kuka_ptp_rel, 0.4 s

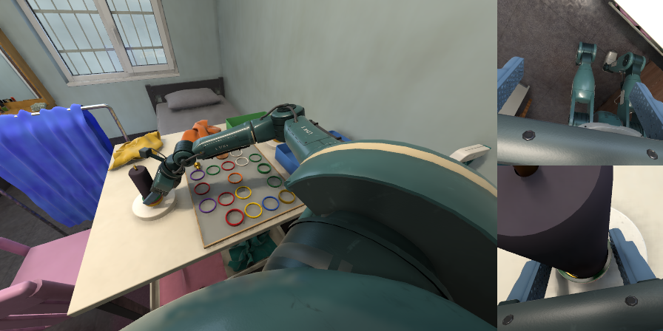R joints 79 48 -98 96 -99 30 0, 565 -127 57, 46 54 -71, 76 -64 1, 59. L joints -18 136 45 112 136 -89 47, 351 225 343, 0 0 -100, 0 -100 0, 110. Torso joints 352. Base. Head -50 41. Camera 84 -64 488, 49 -58 -65, -76 -65 0

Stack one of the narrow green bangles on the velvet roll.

R: GRIP(73.6)
